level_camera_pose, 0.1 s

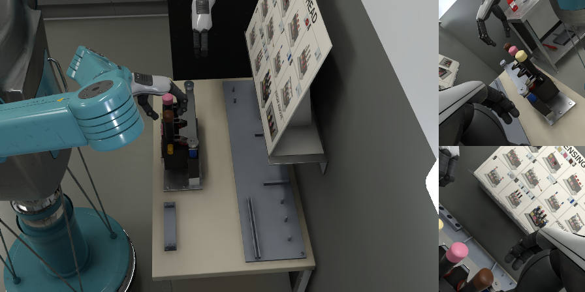R -109 817 784, 26 97 1, 96 -26 14, 44, tips 15 17 125, 24 76 125, 6 76 125. L -39 857 1074, 0 100 0, -9 0 100, 42, tips 15 -18 124, 24 -75 126, 7 -75 125. Base. Camera 1075, 1 77 64, 100 -2 0
R473704446526597501596474514044t500500500i500500500m500500500 L490714518500600500491500600042t500500500i500500500m500500500 B500500500

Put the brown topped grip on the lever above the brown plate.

R474702437517598504591483538044
